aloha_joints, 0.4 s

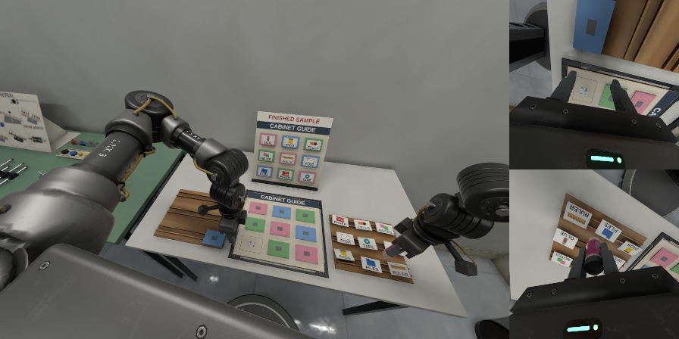R joints 103 50 -119 127 -70 -4 118, 409 -330 104, 0 0 -100, -71 71 0, 25. L joints 90 23 -113 130 -69 -11 109, 352 159 52, -7 -4 -100, 99 9 -7, 63. Torso joints 747. Base. Head 16 47. Camera 127 22 637, 66 19 -73, 28 -96 0
[1.564, 0.403, -1.973, 2.261, -1.202, -0.200, 1.897, 0.58, 1.805, 0.875, -2.085, 2.211, -1.215, -0.072, 2.068, 0.23, 0.747, 0.000, 0.000, 0.000, 0.281, 0.819]

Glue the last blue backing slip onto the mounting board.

[1.535, 0.550, -2.041, 2.417, -1.251, -0.363, 1.886, 0.58, 1.805, 0.874, -2.084, 2.210, -1.215, -0.071, 2.068, 0.00, 0.747, 0.000, 0.000, 0.000, 0.282, 0.819]
